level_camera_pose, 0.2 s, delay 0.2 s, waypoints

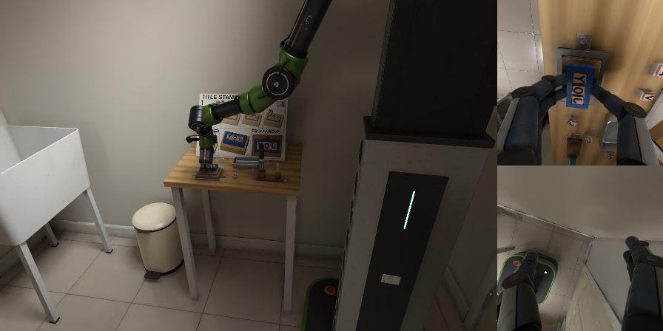R 779 488 1242, 9 94 33, 96 -17 22, 126, tips 0 -75 146, 12 74 147, -12 74 147. L -187 603 1127, -2 100 -4, 17 5 98, 29, tips 0 22 144, 12 -24 146, -12 -25 146. Base. Camera 652, -2 48 88, 100 3 0
R695622561509594533596483522126t500500500i500500500m500500500 L453651532498600496517505598029t500500500i500500500m500500500 B500500500

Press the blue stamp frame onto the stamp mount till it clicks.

L454654532498600496517505598015t500476490i500524491m500522492
